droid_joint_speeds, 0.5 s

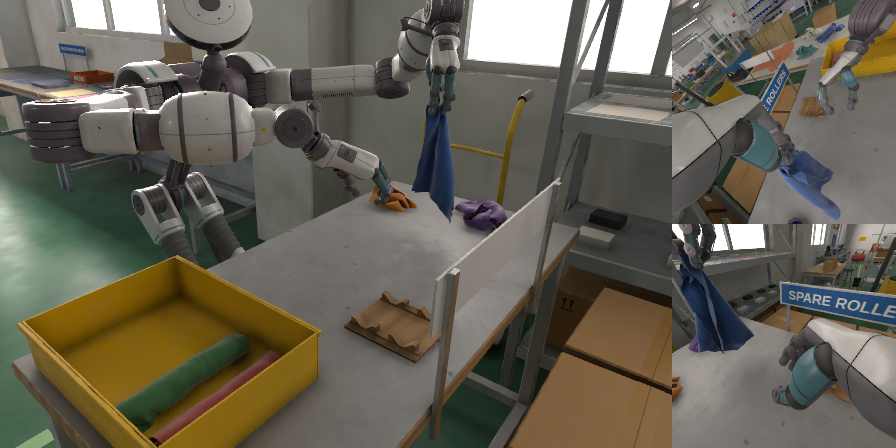R joints 130 53 -97 105 91 -40 52, 780 -81 1054, -11 53 -84, 97 23 2, 40, tips 21 28 153, 30 88 154, 6 88 154. L joints 124 39 -61 83 92 -84 -4, 827 139 1223, 0 0 -100, -65 76 0, 0, tips 22 -46 154, 33 -63 155, 5 -58 153. Torso joints 384. Base. Camera 1386 -961 1465, -56 71 -42, 78 62 1

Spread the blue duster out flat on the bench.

[-0.01, 0.03, -0.03, 0.24, -0.74, 0.14, 1.11, 0.66, 0.000, 0.000, 0.000, 0.000, 0.000, 0.000, 0.000, 0.000, 0.000, 0.09, 0.01, -0.10, 0.05, -0.14, 0.04, 0.35, 1.00, 0.000, 0.000, 0.000, 0.000, 0.000, 0.000, 0.000, 0.000, 0.000, -0.012, 0.000, 0.000, 0.000]
